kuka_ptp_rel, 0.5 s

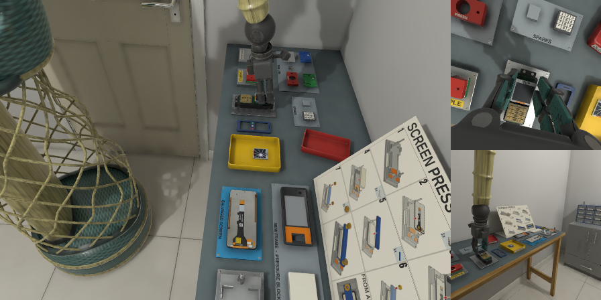R joints 118 -5 -9 102 42 -8 -12, 758 -283 61, 18 -9 -98, -47 -88 -1, 40. Torso joints 819. Base. Camera 303 -920 680, 28 58 -77, 91 -41 3

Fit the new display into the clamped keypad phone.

PTP_REL {A1 -0.23, A2 0.03, A3 0.03, A4 -0.08, A5 0.12, A6 0.15, A7 0.14}
GRIP(35.3)
